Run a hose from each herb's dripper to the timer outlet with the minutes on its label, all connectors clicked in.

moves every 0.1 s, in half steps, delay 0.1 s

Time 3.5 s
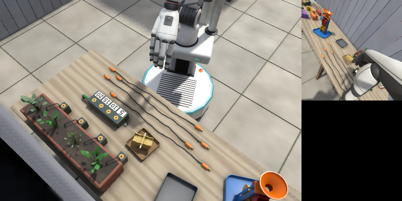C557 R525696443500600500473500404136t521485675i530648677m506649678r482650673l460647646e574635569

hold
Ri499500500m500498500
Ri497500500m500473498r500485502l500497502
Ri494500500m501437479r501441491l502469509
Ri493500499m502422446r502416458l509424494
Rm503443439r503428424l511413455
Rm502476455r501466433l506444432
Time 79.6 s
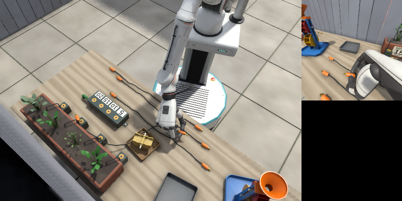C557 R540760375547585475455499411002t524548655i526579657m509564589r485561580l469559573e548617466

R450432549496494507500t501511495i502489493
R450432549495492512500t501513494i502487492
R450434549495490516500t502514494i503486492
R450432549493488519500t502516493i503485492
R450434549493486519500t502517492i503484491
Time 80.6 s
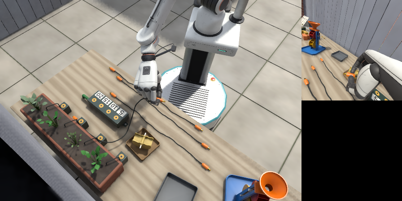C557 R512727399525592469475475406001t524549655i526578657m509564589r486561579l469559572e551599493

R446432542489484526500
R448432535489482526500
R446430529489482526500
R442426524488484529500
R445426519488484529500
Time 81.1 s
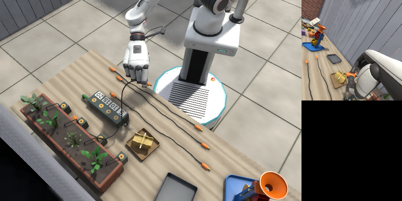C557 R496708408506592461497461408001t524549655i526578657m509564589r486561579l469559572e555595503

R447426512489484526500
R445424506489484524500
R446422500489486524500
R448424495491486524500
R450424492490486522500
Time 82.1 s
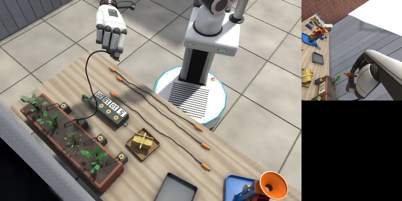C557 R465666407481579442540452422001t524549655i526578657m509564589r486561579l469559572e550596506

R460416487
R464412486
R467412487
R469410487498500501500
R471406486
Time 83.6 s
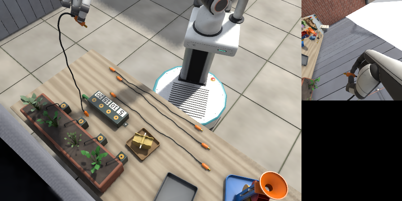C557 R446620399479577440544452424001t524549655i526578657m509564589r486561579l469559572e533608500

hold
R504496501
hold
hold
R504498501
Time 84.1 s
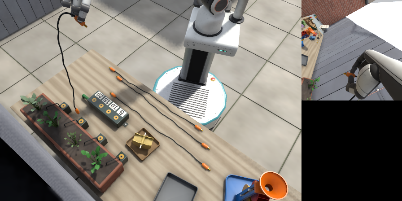C557 R446620399479577440544452424001t524549655i526578657m509564589r486561579l469559572e533608500

hold
hold
hold
hold
hold
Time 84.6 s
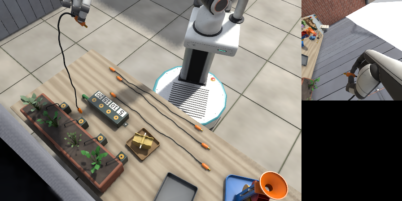C557 R446620399479577440544452424001t524549655i526578657m509564589r486561579l469559572e533608500

hold
hold
hold
hold
hold
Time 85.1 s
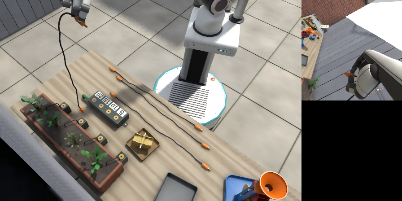C557 R446620399479577440544452424001t524549655i526578657m509564589r486561579l469559572e533608499

hold
hold
hold
hold
hold
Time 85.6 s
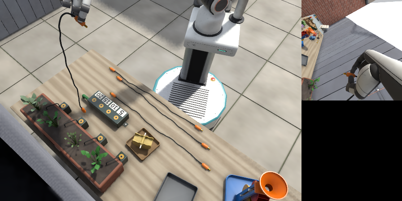C557 R446620399479577440544452424001t524549655i526578657m509564589r486561579l469559572e533608499

hold
hold
hold
hold
hold
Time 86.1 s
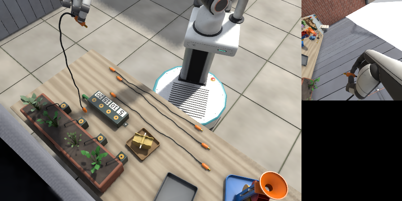C557 R446620399479577440544452424001t524549655i526578657m509564589r486561579l469559572e533608499

hold
hold
hold
hold
hold
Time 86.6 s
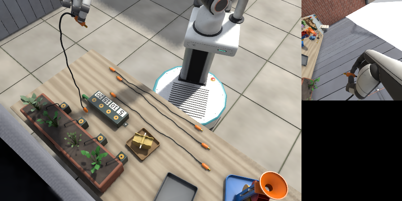C557 R446620399479577440544452424001t524549655i526578657m509564589r486561579l469559572e533608499

hold
hold
hold
hold
hold
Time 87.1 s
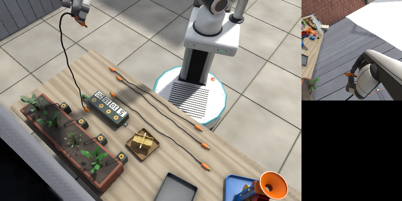C557 R446620399479577440544452424001t524549655i526578657m509564589r486561579l469559572e533608499

hold
hold
hold
hold
hold
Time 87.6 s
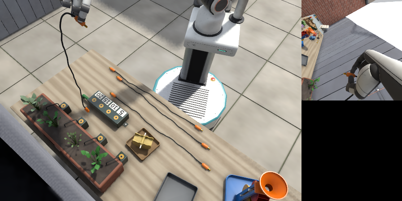C557 R446620399479577440544452424001t524549655i526578657m509564589r486561579l469559572e533608499

hold
hold
hold
hold
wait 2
R505496503
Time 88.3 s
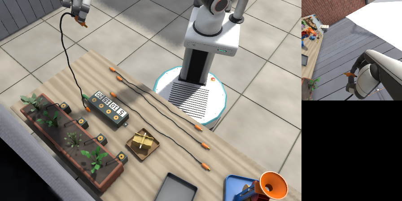C557 R446620399479577440544452424001t524549655i526578657m509564589r486561579l469559572e533608499

R507492502t503524487i504479486
R510488499t504527486i505476484
R518486497t504528485i505475483
R524484495
R531484493t504526486i505476485
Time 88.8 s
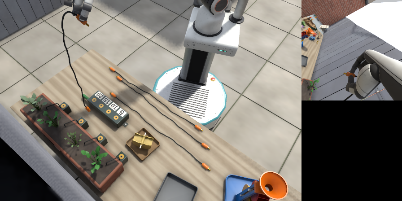C557 R448618398479577440543452424000t525549655i527578656m509564589r486561579l469559572e535607500

R536484489t503522489i504480488m500501498r500501498l500501499
R546486486t502517492i503484491m500501497r500501497l500501498
R554486484m500500499r500501498l500501499
R561484481t502515493i503486493
R567484479t502517492i503484491r499500501
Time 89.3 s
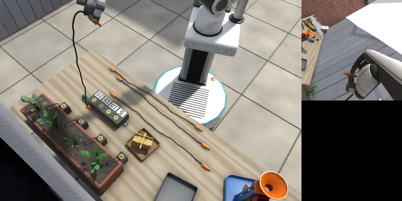C557 R459615394479577440543452424001t524549655i527578657m510565587r486562577l468560571e544601501

R575484477t503520490i503481489m500500501l501499501
R582486473t503523488i502479487
R589490471t503525486i500477485m500500501
R595496469t504528485i504475483
R599496468
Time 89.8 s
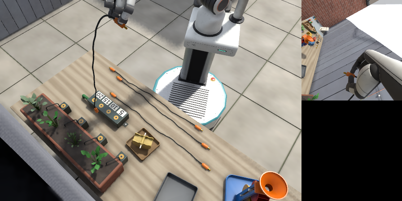C557 R483612385479577440543452424000t524549655i527578657m509564588r485561579l468559572e563592505

R601498467t504527485i505475483
R605498466
R604496464
R600496465
R602498465
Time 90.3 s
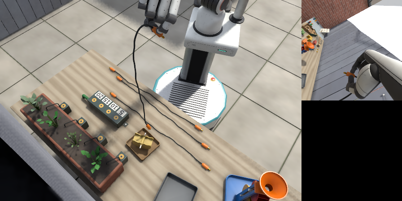C557 R511612375479577440543453423000t525550655i526578657m509564588r485561579l468559572e577588512

R605498466
R603496466
R600496465
R600498465
R600506465
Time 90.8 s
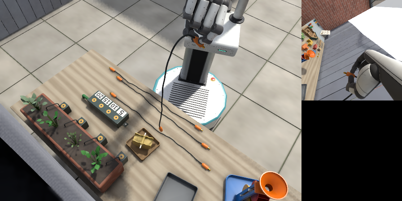C557 R536612367478577440543453423000t525550655i526578657m509564588r485561579l468559572e584587517

R595512469
R589516469
R579516472
R574518475
R568518477
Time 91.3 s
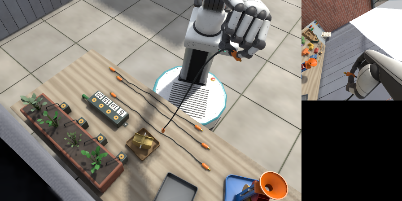C557 R563617357478577441543453423000t525550655i526578657m509564588r485561579l468559572e586587519

R557516480
R549516483
R544516487t504525486i505476484
R536516489498500499500t503521489i504480487m500500499r500501499l500501499
R529516491t502517492i503484491m500501497r500502498l500501498
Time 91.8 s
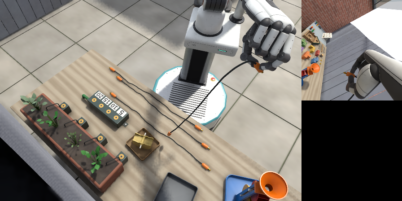C557 R576622352478577440543453423000t525550655i526578657m509564588r485561579l468560572e586587517

R522516495t502513494i502487493m500501498r500501498l500501499
R514516498m499500500r500500499l501500500
R510514499m500499502r500499501l501499501
R504508501
hold
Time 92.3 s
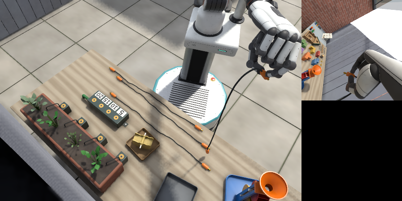C557 R580627351478577440543452424001t525549655i526578657m509564588r486561578l468560571e586587517

hold
hold
hold
hold
R497498503
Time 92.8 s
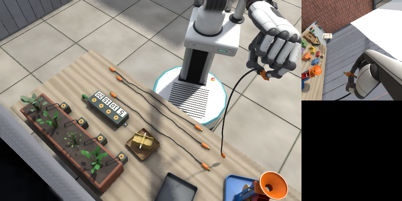C557 R580627351479577440543452424001t525549655i526578657m509564588r486561578l468560571e586587517

R495498504
hold
hold
hold
hold
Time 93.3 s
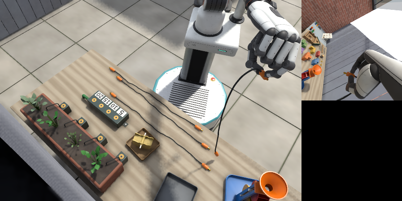C557 R580626351479577440543452424001t525549655i526578657m509564588r486561578l468560571e586587517

R495514506
R490534509
R482554516
R475566522
R467572529
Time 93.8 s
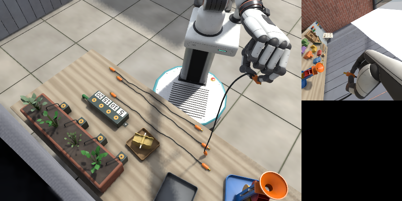C557 R576637354479577440543452424001t525549655i526578657m509564588r486561578l468560571e586587518

R461572535
R456568541t501514494i503486492m500500501r500500501l501500501
R450568547t501513494i503487492
R444564551t501514494i503486492
R439564554503500503500t502517492i503483490
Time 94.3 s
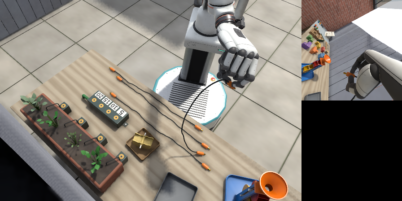C557 R565654364479576439543451424001t525549655i527578657m509564589r486561579l468560572e586587521

R439560554t502520490i503481488
R441558554502500506500t503522489i504479486
R439558552502500508500t503525487i504476484
R438554550503500510500t504527485i505474482
R434556550505502511500
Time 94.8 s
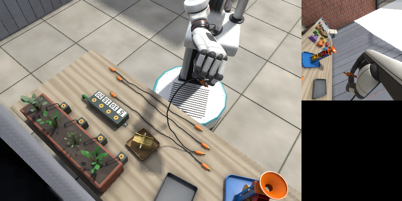C557 R547672379475575439546454424000t524550655i526578657m509564589r486561579l469560572e587587522

R429556549505502511500
R428552545504500511500
R427550541504500511500
R424550540504502511500
R422548539504502511500
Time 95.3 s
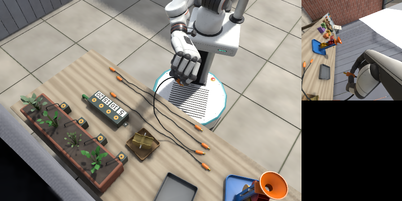C557 R526686391467573440550460423000t525550655i527578657m509564589r486561579l469560572e581587515

R419546537504502513500
R419544535502502514500
R421544535502502514500t503524487i504477484
R420544533502502514500t503527485i505475482
R417544530502502514500t504525487i505476484r500500499
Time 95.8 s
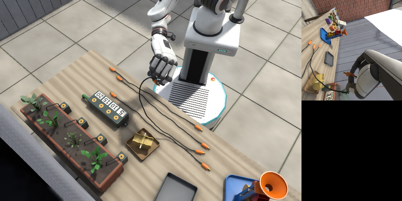C557 R504698401458569441554468423000t524550655i527578657m509564589r486561579l469560572e568590507

R415540524502502514500t503521489i504479487m500500499
R413538516504502513500t502518491i503482489
R413536508504502513500t503521490i504480488
R410532500502502514500t503523488i505478485
R408528493503502516500t504526486i504475483m500500501
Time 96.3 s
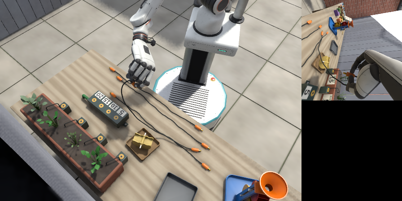C557 R481708404450565443557475422000t524549655i527578657m509564588r486561579l469560572e554595502

R412524485502502514500t504527485i505474482
R411524477502502512500
R411522475502502512500
R411520475500502513500
R411520475500502513500
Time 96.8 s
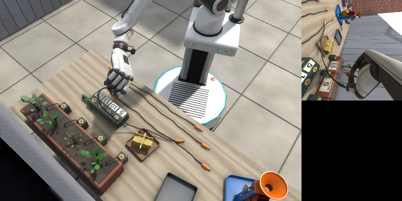C557 R453716398442559444559484421000t524550655i526578657m509564589r486561579l469560572e535609494

R413524474502502512500
R417528473501502510500
R417538475499502511500
R424550477499500509500
R433560479500500506500
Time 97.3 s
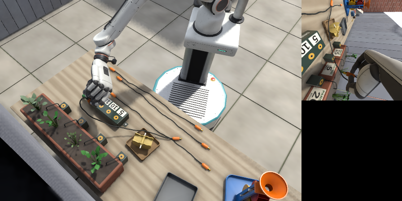C557 R431725391437555445560490421000t524550655i526578657m509564589r486561579l469560572e523622489

R442570480499502504500
R451578484
R465568488
R479542494
R491522497
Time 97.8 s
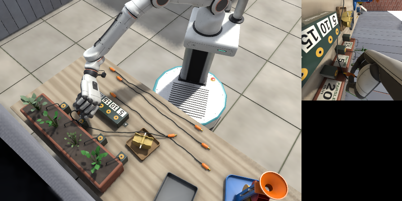C557 R417745386436554445560491421000t524550655i526578657m509564589r486561579l469560572e510648484

R497512497
R501506498t503523488i505478485m500500499
Rt503519491i504481489m500501497r499501498l500501498
R502496501t502515493i503485491
Rt502513495i503487493m500500499l500500499
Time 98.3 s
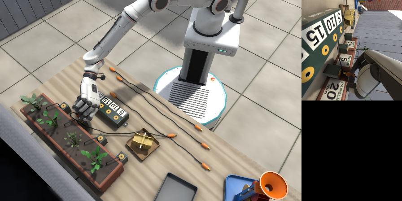C557 R416747386436553445560491421001t524549655i526578657m510565586r485562578l468560570e510650483

Rt502513494m500500501r500500501l501500501
hold
Rm500500502l501499501
R504496499
hold
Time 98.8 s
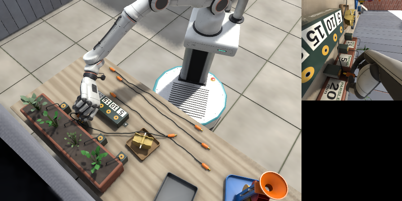C557 R416747386436553445560491421001t525549655i528578657m509565588r486562579l468560571e510650483

hold
hold
R504510499499500509500
R505520496496500516500
R507518496498500513500t502514493i501486491m500499500l501500501
